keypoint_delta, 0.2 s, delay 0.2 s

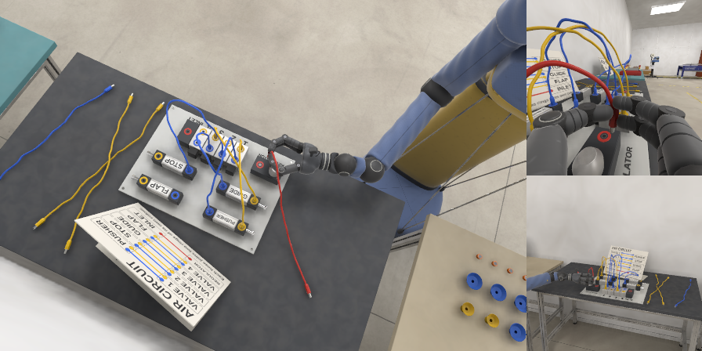R 136 1129 472, -99 5 15, 15 7 99, 1, tips 0 -13 157, 15 6 162, -15 14 160. Base. Camera 1251, 10 94 32, 99 -10 0

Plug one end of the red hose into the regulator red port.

R466513483501501507500501498t500515491i500484489m500485491 B500500500
